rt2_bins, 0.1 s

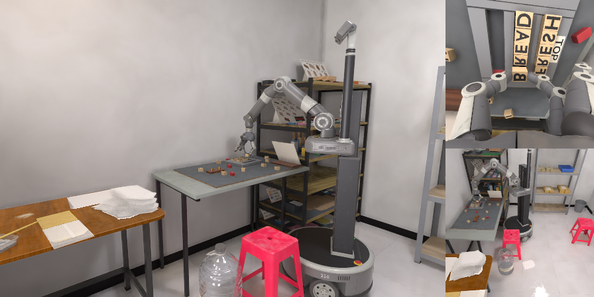R 639 -186 93, 5 -3 -100, 92 -40 6, 28, tips 0 -27 175, 30 111 168, 0 25 178, -30 109 168. Base. Camera 27 1887 491, 37 -91 -17, -93 -37 -1

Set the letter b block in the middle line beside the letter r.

0 128 127 126 128 128 128 232 128 128 128 128 128 128 128 128 128 128 128 128 128 128 128
